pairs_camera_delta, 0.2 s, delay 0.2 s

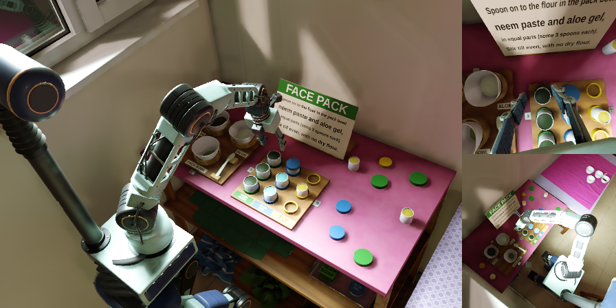R 144 -41 1474, 29 47 83, 86 25 -44, 62. Base. Camera 1146, -13 -68 -72

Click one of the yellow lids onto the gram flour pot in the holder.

position x=-78 y=-43 z=+56 rotation rx=-4.5 ry=-8.8 rz=-8.3 | base forward=+0 left=+0 turn_left=+0.0
